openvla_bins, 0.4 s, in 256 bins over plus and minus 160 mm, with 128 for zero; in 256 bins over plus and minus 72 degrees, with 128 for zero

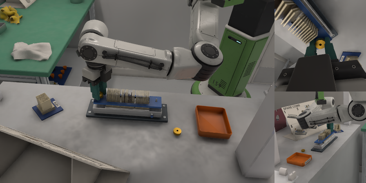R -136 7 795, -5 76 65, -55 52 -65, 25. Base. Camera 608, 4 -76 -65

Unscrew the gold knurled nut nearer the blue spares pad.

128 127 127 128 128 128 109 128 128 128
